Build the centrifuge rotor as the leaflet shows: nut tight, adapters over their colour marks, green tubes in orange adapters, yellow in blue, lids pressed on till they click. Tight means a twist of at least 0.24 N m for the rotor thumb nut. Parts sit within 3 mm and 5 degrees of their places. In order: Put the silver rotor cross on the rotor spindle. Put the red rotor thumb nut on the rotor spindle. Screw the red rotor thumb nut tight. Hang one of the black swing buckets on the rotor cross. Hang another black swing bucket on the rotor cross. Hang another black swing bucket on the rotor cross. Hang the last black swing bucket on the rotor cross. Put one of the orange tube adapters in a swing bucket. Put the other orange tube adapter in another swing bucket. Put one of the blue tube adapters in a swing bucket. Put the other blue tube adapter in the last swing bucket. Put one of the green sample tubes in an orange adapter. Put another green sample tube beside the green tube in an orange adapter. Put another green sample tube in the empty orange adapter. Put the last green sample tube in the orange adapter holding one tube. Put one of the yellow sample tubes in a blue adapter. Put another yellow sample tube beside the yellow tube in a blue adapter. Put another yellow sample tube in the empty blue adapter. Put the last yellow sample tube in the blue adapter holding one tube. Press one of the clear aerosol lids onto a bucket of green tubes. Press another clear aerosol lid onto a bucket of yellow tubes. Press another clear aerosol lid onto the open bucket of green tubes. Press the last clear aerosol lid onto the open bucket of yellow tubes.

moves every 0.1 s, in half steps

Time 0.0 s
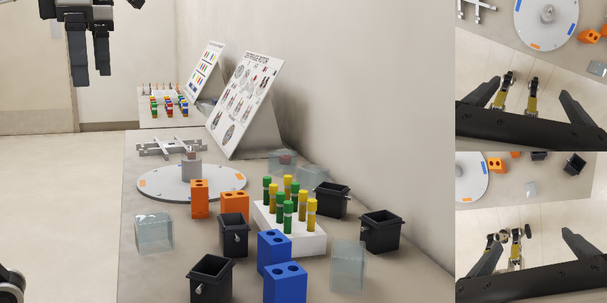C516 R446523420500600500533500406110e404453364 L436528490500600500533500406110e397474551

hold
R500506500 L500506500
R500518500e500518500 L500518500e500518500
R500534500e500536500 L500534500e500536500
R500548500e500544500 L500548500e500546500
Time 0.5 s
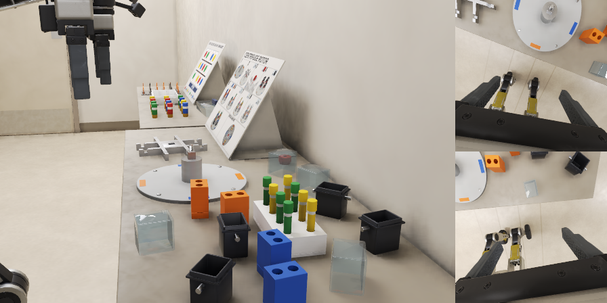C516 R446529420500600500533500406110e404457364 L436533490500600500533500406110e398478551

R500550500e502544500 L500552500e500546500
R500548500e502544500 L500548500e500546500
R500544500e500544500 L500542500e500544500
R500540500e498544500 L500538500e500542500
R500530500e496540499 L500530500e498536500
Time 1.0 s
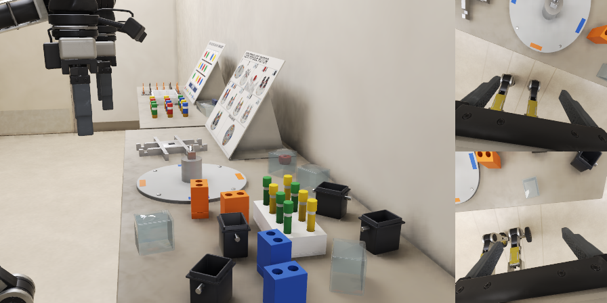C516 R446541420500600500533500406110e404469364 L436546490500600500533500406110e398490551

L500514500
hold
hold
hold
hold
hold
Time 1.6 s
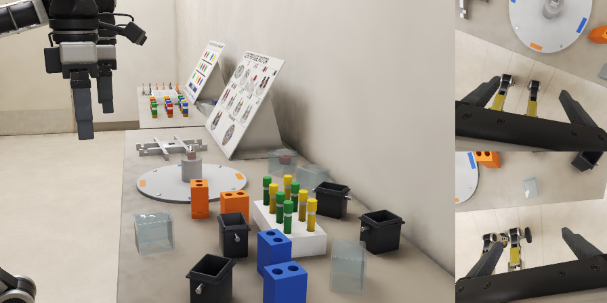C516 R446542420500600500533500406110e404472364 L436547490500600500533500406110e397493551

R500500498500502500500
R499500494500504500500
R499498487500510500500
R498496483500516498500
R497494477500520498500
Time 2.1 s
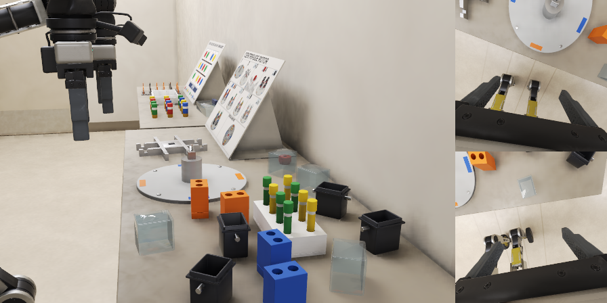C516 R446541418501600500526500403110e402473362 L436547490500600500533500406110e397493551

R494492472500524500500
R493494468502528500500
R491494467502532500500
R489496467502536500500
R487498468504540501500e472532471
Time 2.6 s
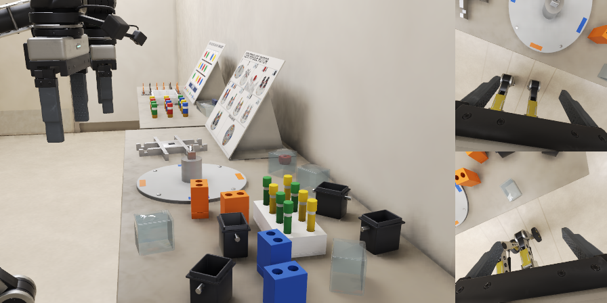C516 R444540409501600502498502400110e395478355 L436547490500600500533500406110e397493551

R485502470506540501500e474544469
R484504474505540503500e478544472
R484506480505540505500e483546475
R483508486504540507500e489548479
R483510492504538507500e494550482
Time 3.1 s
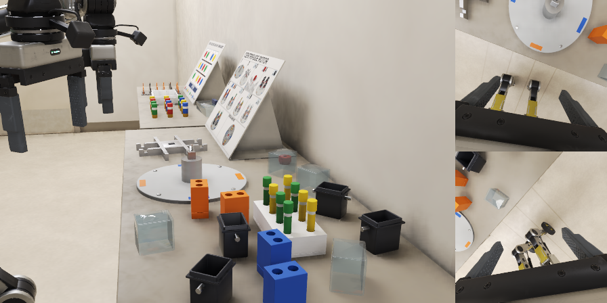C516 R440541403499600507460507408110e390490348 L436547490500600500533500406110e397493551

R486510499504534507500e500554484
R486512505504532507500e507552489
R487510509503530507500e514550495
R491508512501528506500e519548498
R494506517499526506500e526544502
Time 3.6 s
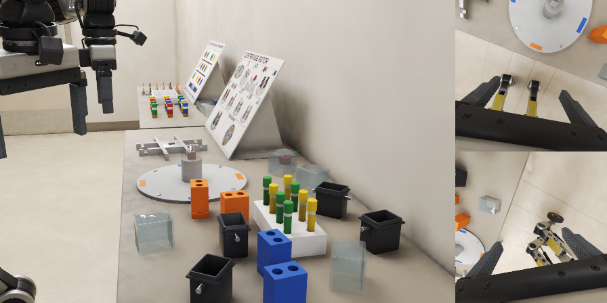C516 R436543404496599512435506425110e392504345 L436547490500600500533500406110e397493551

R495504519497524503500e530536505
R495502519495520503500
R497498520495518503500
R500496518494516501500e532520514
R500496516492514498500e528510513 Le500496500
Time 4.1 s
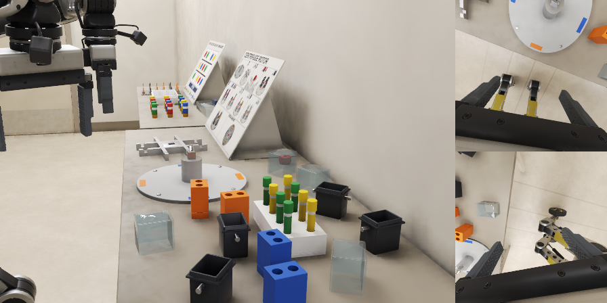C516 R436543410495600508421501438110e400512348 L436547490500600500533500406110e397492551

R500494516493514496500e526504512 Le498498500
R501494513493512496500e526504512
R502492511494510499500e526504512
R502494509494508499500e522502511
R503494507495506497500e517498506
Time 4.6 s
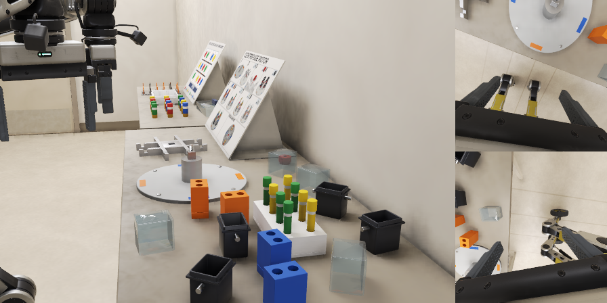C516 R436542413498600502415500447110e407513352 L436547490500600500533500406110e397492551

R501496504497504497500
hold
hold
R500500500500500500500
B507500492
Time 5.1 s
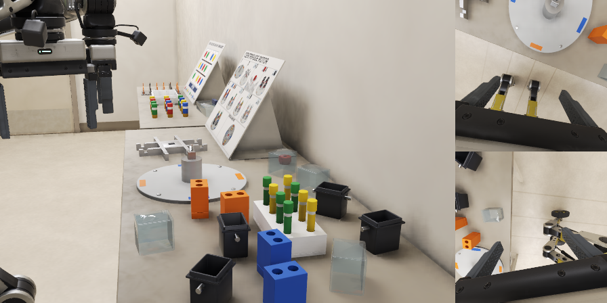C516 R436541413500600500414500449110e408513352 L436547490500600500533500406110e397492551

B521500476
L504502499 B537499459
B548498447
L502502498 B552497442
R498500498 B548497445
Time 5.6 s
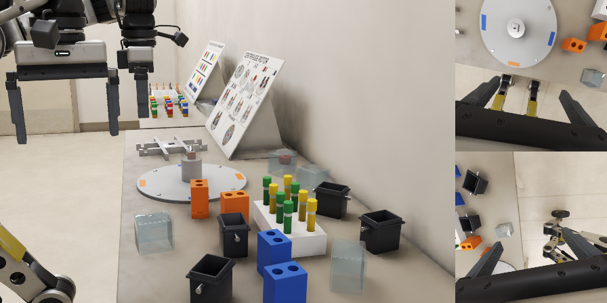C516 R447541403500600500406500465110e409513348 L461547478500600500516500401110e429492546

B538498457
R498498500 B523499474
R498498502 B511500492
R498498502 L496498502 B513500506
B526500515
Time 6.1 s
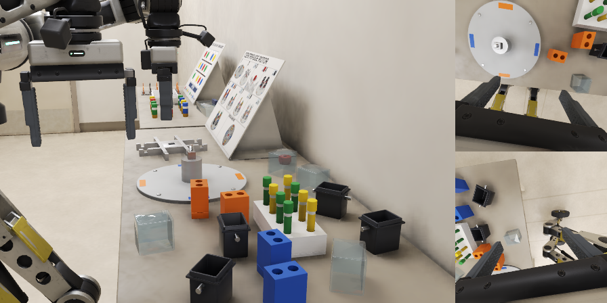C516 R455541400500600500405500470110e412513346 L473546474501600500511500401110e448492541

B542501520
B551501523
R502500502 L502500502 B552501523
B545501520
B532501514
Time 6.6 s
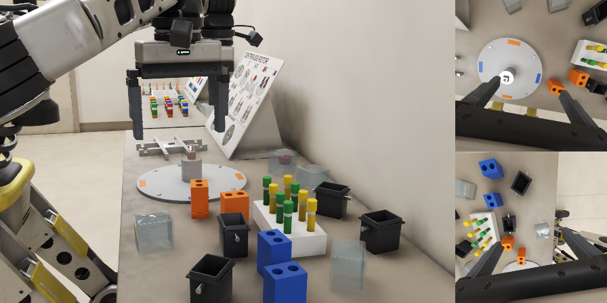C516 R486541410500600500407500462110e447513353 L498547486500600500519500402110e467492551

B515500507
L496498498
hold
hold
hold
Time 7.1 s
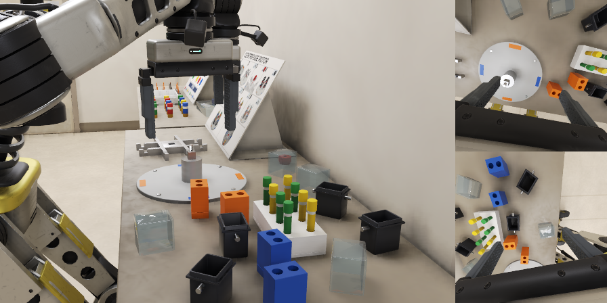C516 R488541411500600500408500462110e452513355 L499547487500600500519500402110e469492553

hold
hold
L492498517
L482498539
L470508566500498500500
L460522587500496500492
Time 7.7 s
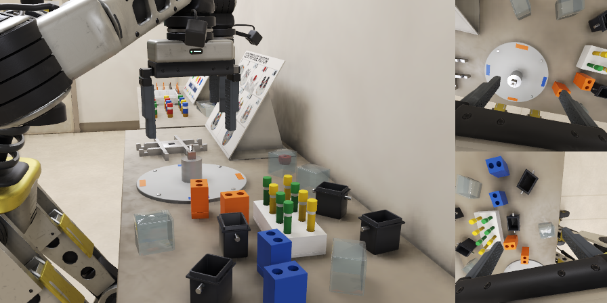C516 R488541411500600500408500462110e452513355 L496547495500600500520500402110e467492561

L455534602
L452540608500496502493
L450542610e429522594
L450540608502496500497
L450538608502494500500
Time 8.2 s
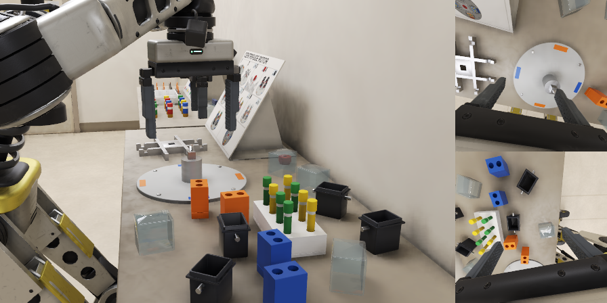C516 R488541411500600500408500462110e452513355 L483557524501600500523500403092e449498587

L450540608
L450540608500496502500
L450542608500496502500
L452542608500496500500
L452546604502496500500
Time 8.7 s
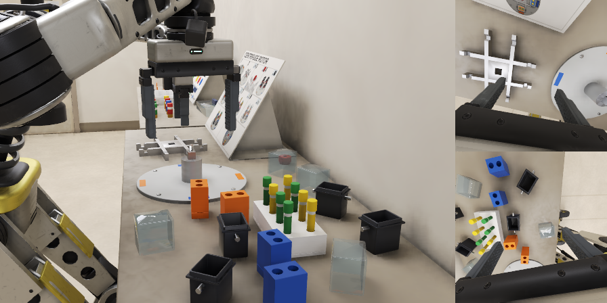C516 R488541411500600500408500462110e452513355 L469569553500600499527499404092e418508604

L455558594502496500500
L463566581502496500500
L477560554
L490548525
L497526508
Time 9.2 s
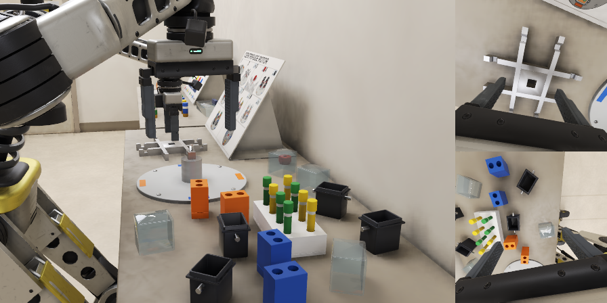C516 R488541411500600500408500462110e452513355 L461584571500600500529500404092e400513607

L500508502
hold
L500500500
L500502500
L500514496500498500500
L501528494
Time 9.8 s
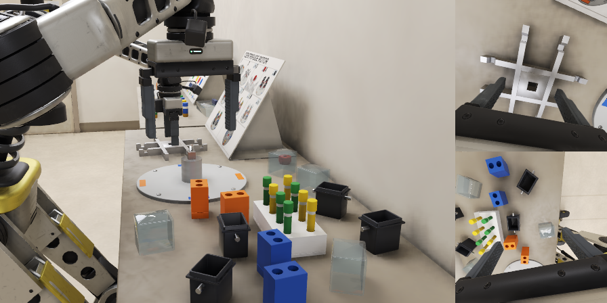C516 R488541411500600500408500462110e452513355 L461587571500600500530500405092e401514607

L501532494
L498528498
L498518500
L500508500500500500460
L502504500500500500460
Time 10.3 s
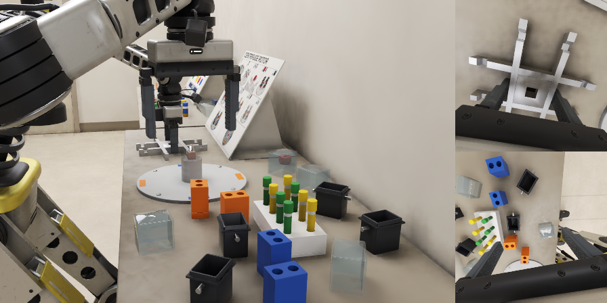C516 R488541411500600500408500462110e452513355 L461592570500600500530500405073e403515607

L500502500500500500460
L500502500500500500490
L500496500500500500490
L500472498500500500490
L503442494
Re502500500 L508416479500502500500e504478500
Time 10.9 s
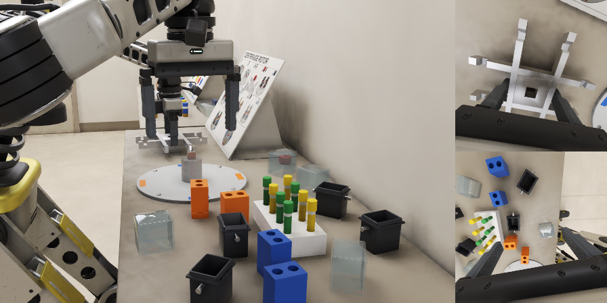C516 R488541411500600500408500462110e452513355 L461585569500600500530500405074e401514607

L514402459500504500500
L520412434500504500500
L526432410500504500500
L532456392500506500500e613466476
Re502498498 L533472384500506500500
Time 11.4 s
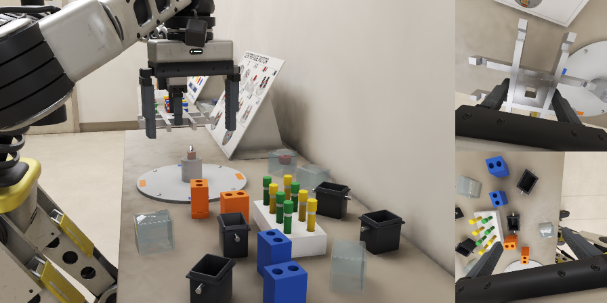C516 R488541411500600500408500462110e452514355 L467567550500600500526500404074e420507604

L533480382500506500500
L535482381498506500500
L535486381498506500500
L535488381498506500500
L532496386
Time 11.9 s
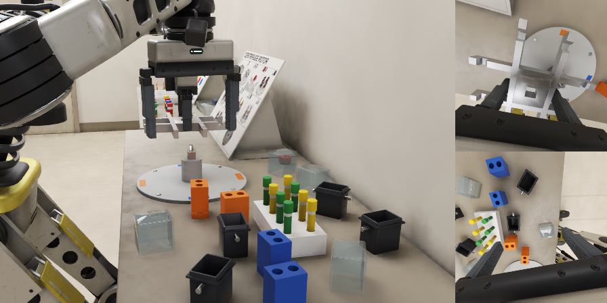C516 R488541411500600500408500462110e452513355 L477563515499600501521501402074e452501585

L529504398498502498500
L523516428498502498500
L514522461
L507516487
L502504496
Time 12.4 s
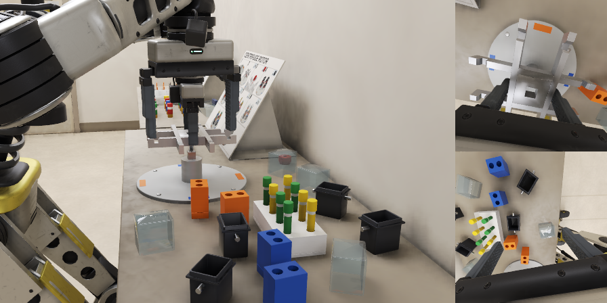C516 R488541411500600500408500462110e452513355 L480567501500600500520500402074e464503571

hold
hold
L502502500500502500500
L502510498
L500518498
L498522500e502506496
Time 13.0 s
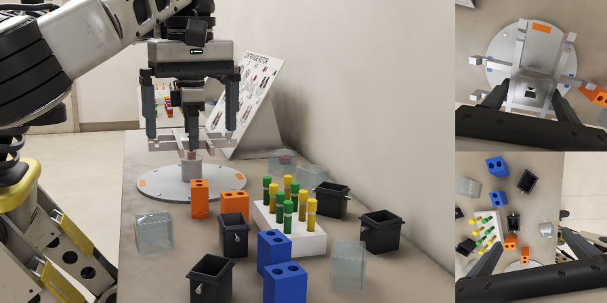C516 R488541411500600500408500462110e452513355 L481570501500600500519500402074e464504570

L498522500e502506496
L500518500e502508496
L500518500e502512498
L500516500e502510496
L500512500e500504500
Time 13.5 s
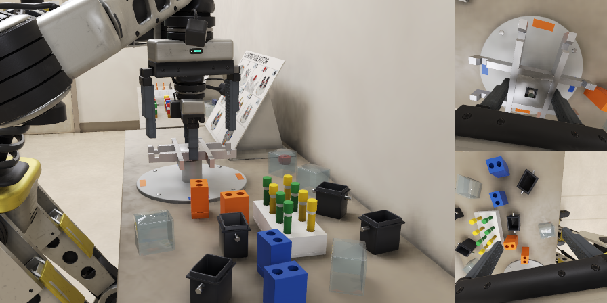C516 R488541411500600500408500462110e452513355 L481576501500600500519500402074e465507570

L500506500
hold
hold
hold
L500502500500500500514
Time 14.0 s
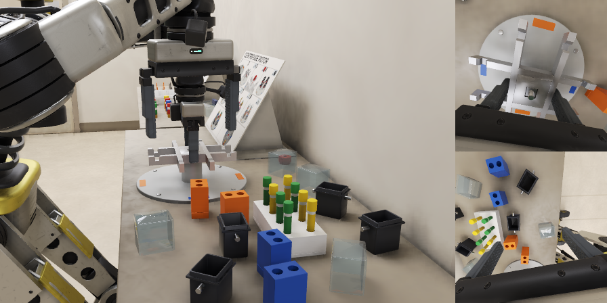C516 R488541411500600500408500462110e453514355 L481577501500600500519500402074e465507570

hold
hold
hold
L500496500
L500472500500498500500
L504446502500496500500
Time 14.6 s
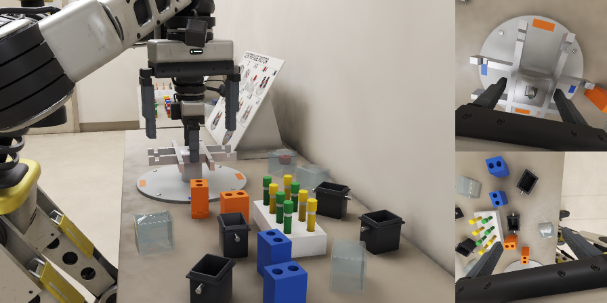C516 R488541411500600500408500462110e453514355 L481577501500600500519500402088e465506570

L517440512500488498500
L538448524502478498487
L568466542502462496500
L593484559503448494479
L608500568505436492500e498494504
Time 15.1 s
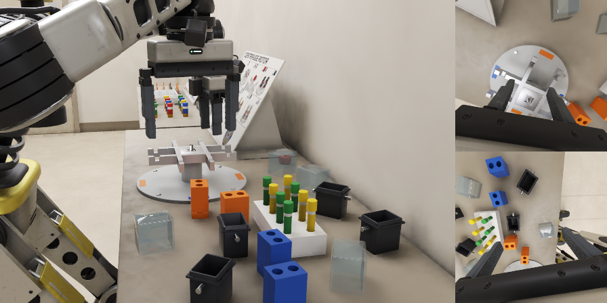C516 R488541411500600500408500462110e453514355 L495564510503600502546500411056e462501573

L612512570507428491494
L612516570509424491500
L610518572511424493500
L606524570511426493500
L600532565511430495500
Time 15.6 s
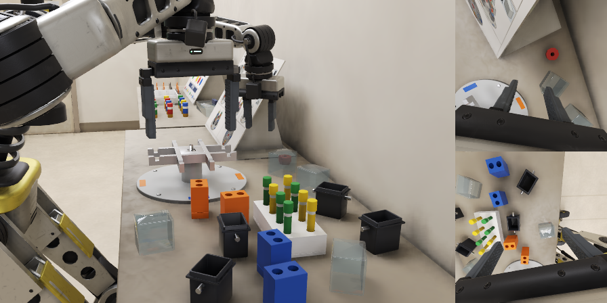C516 R488541411500600500408500462110e452513355 L524568529504599513592501462050e466504567

L585550556509440495500
L568566544508452497500
L542568528506466497500
L519558510504480498500
L506536503502490498500
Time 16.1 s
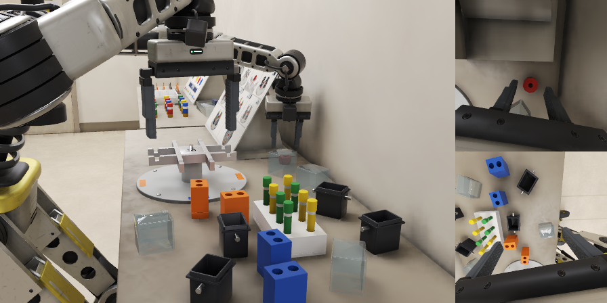C516 R488541411500600500408500462110e452513355 L539583539499598519600501501050e473515551

hold
hold
hold
L500516498500498500500
L498530498500494500500
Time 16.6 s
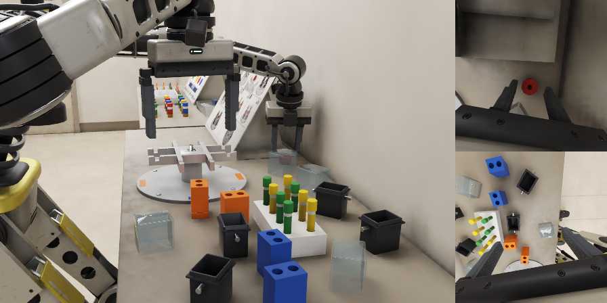C516 R488541411500600500408500462110e452513355 L540585539499598519600500503050e473517550

L498534498
L500528498
L500518500
L500508500500500500460
L500502500500500500460
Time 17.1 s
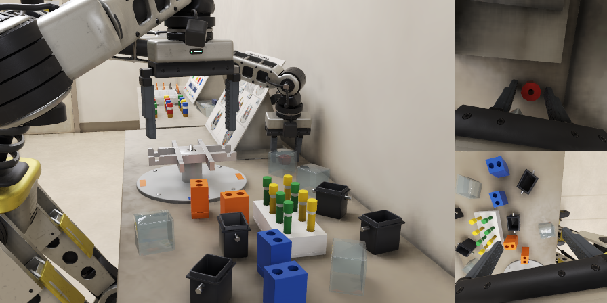C516 R488541411500600500408500462110e452513355 L539592539499598519600500506050e473520549

L500502498500500500460
L500500498500500500490
L500496500500498500490
L498472498500490500490
L494444497500480500500
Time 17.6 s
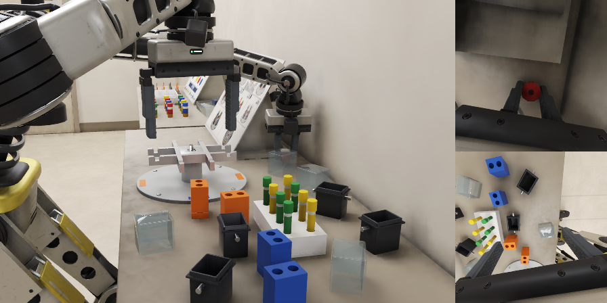C516 R488541411500600500408500462110e452513355 L539590539498598519600500509031e473519549

L479418488500460500500
L464408479500440500500
L447418467500428500500
L431438460500424502500
L424460455500422502500
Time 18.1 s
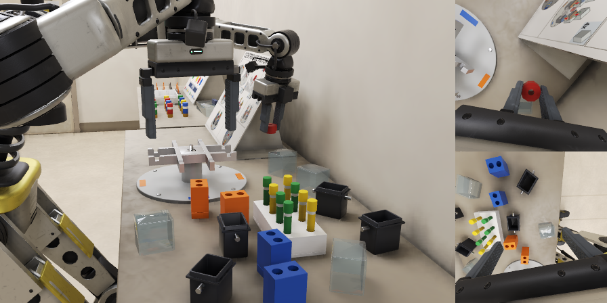C516 R488541411500600500408500462110e452513355 L528569532489598516581499559031e471507557

L422476453500420502500e485472533
L422484451500420502500e483478533
L422488449500420502500
L422490449498420502500
L422490449498420502500
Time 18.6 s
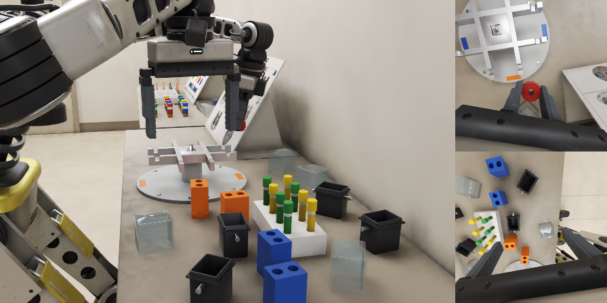C516 R488541411500600500408500462110e452513355 L505564518481598503512500599031e466502566

L417488444500420502500
L415490442500420502500
L413498442500426502500
L417506444498436502500
L439518460498456500500
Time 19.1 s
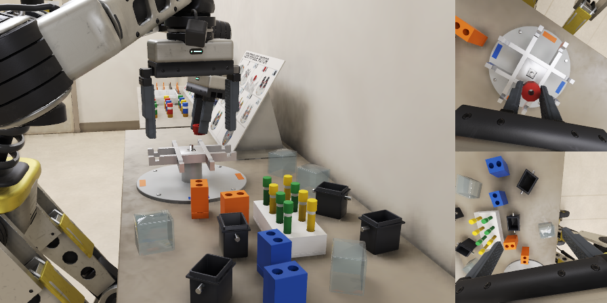C516 R488541411500600500408500462110e452513355 L485563504483598491452500588031e462498572

L466524477500474500500
L487518491500488502500
hold
L500500500
hold
L500502500
L500506500e500494498
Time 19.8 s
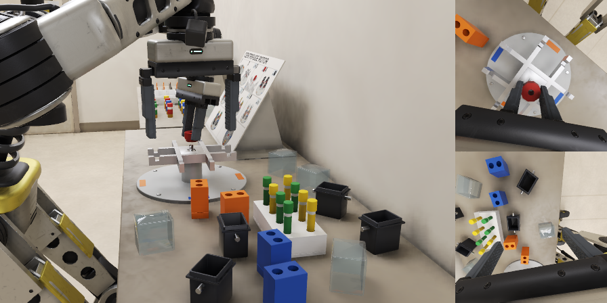C516 R488541411500600500408500462110e452513355 L480566501484598489442500582031e462499573

L500510500
L500512498
L500516500
L500514500
L502510500
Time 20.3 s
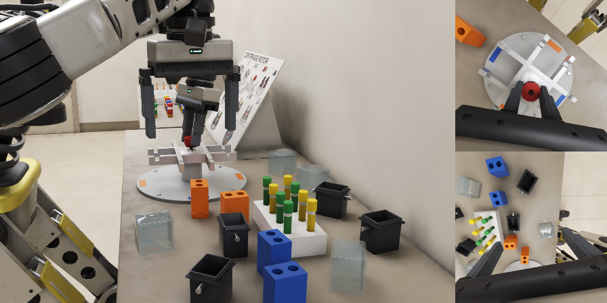C516 R488541411500600500408500462110e452513355 L480570501484598489442500582031e462500572

L502504500
hold
hold
L500500500500500500500
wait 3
L500500500500500500514
L500500500500500500511
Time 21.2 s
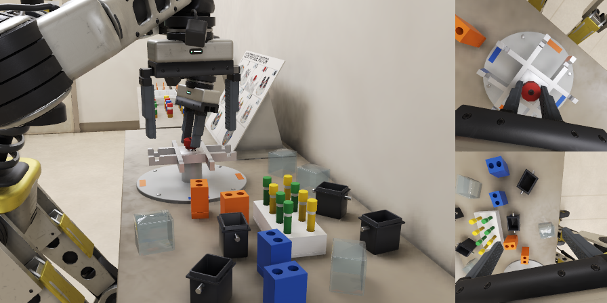C516 R488541411500600500408500462110e452513355 L480570501483598489442500582044e463500572

hold
hold
L502500500502500496500
L502502502507500489500
L502504502514500481500
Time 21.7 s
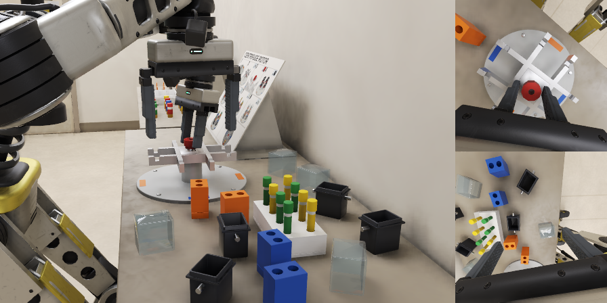C516 R488541411500600500408500462110e452513355 L480570501487599491442500582042e463499571

L504504502516498477500
L502502500514486481500
L500500500507452491500
L500500500502422498500
L502500500500410500500
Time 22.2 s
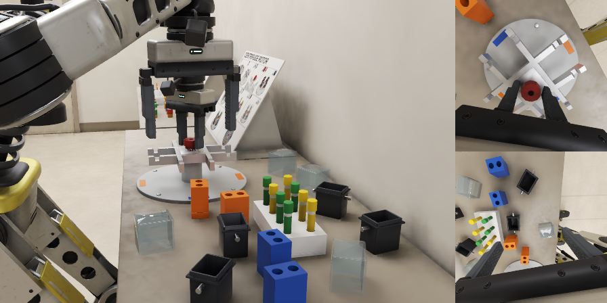C516 R488541411500600500408500462110e452513355 L481571501500600500424500565042e464494568

L500500500500418500500
L500500500500444500500e498488498
L500500500500468502480
hold
hold
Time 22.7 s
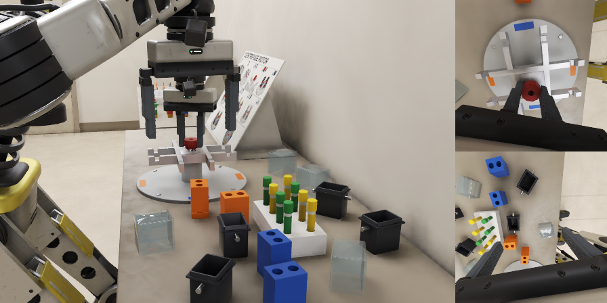C516 R488541411500600500408500462110e452513355 L481571501500600500401500517031e464493567

L500500500500500500500
L500500500500516500500
L500500500500558500500
L500500500500594500500
L500500500500606500500
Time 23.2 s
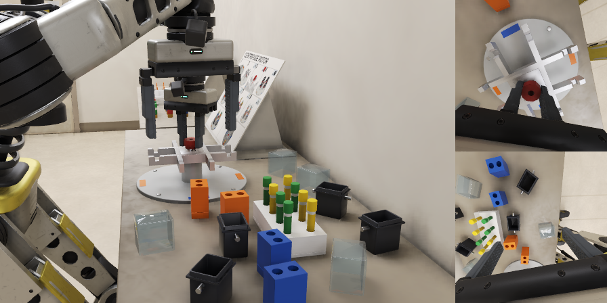C516 R488541411500600500408500462110e452513355 L481571501500600500415500553031e464494568

L500500500500608500500
L500500500500608500500e500504504
L500500500500608500500
L500500500500608500500
L500500500498608500500
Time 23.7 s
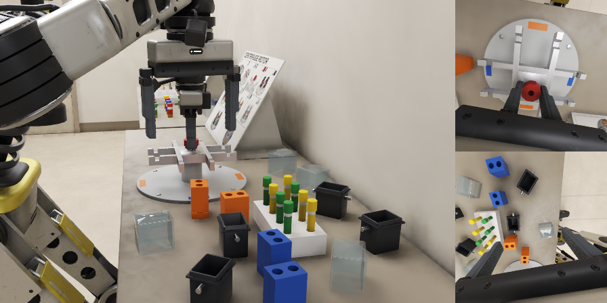C516 R488541411500600500408500462110e452513355 L481571501500600500499500600031e464497568

L500500500500608500500
L500500500500608500500e500502504
L500500500498608500500
L500500500500608500500
L500500500500608500500
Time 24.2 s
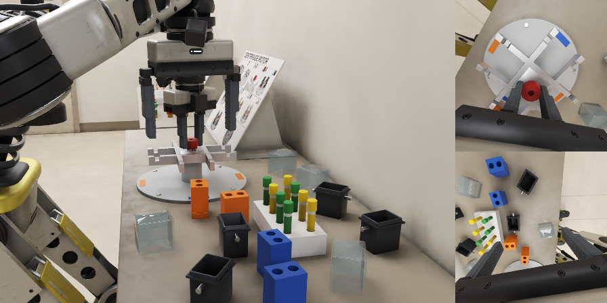C516 R488541411500600500408500462110e452513355 L481571501500600500585500553031e464499569

L500500500498608500500
L500500500500608500500e500504502
L500500500500610500500
L500500500500608500500
L500500500500608500500
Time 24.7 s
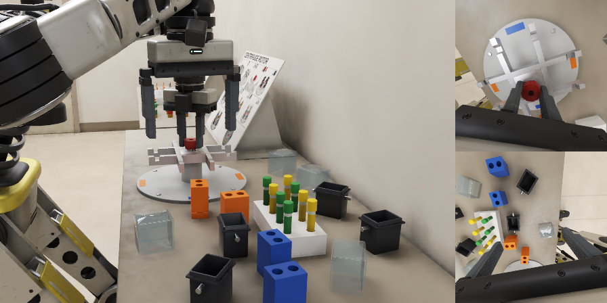C516 R488541411500600500408500462110e452513355 L481571501500600500590500456031e464501570

L500500500500608500500e500502500
L500500500500608500500
L500500500500608500500
L500500500500608500500
L500500500500608500500
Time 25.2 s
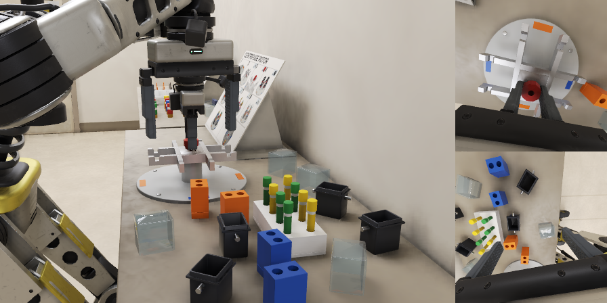C516 R488541411500600500408500462110e452513355 L481571501500600500511500401031e464503570

L500500500500608500500e500500500
L500500500500608500500
L500500500500610500500
L500500500500610500500
L500500500500592500500
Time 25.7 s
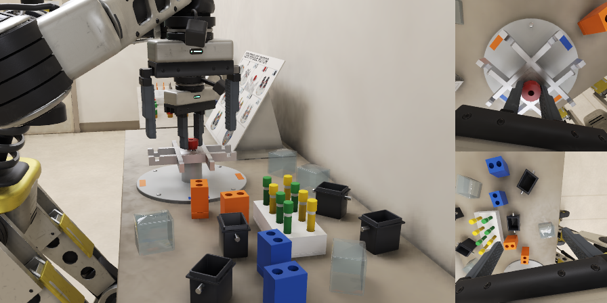C516 R488541411500600500408500462110e452513355 L481571501500600500427500431031e464504570

L500500500500550500500
hold
hold
L500500500500500500515
L500500500500500500511
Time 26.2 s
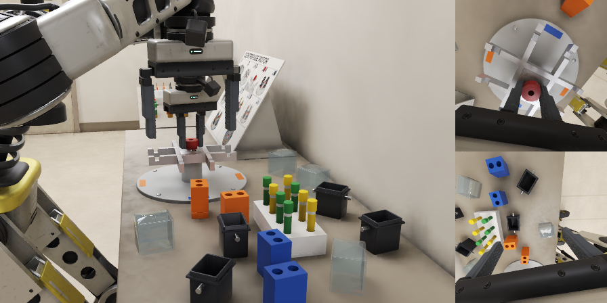C516 R488541411500600500408500462110e452513355 L481571501500600500409500458038e464504570

hold
hold
L500500500500496500500
L500500500500464500500e500492496
L500500500500426500506
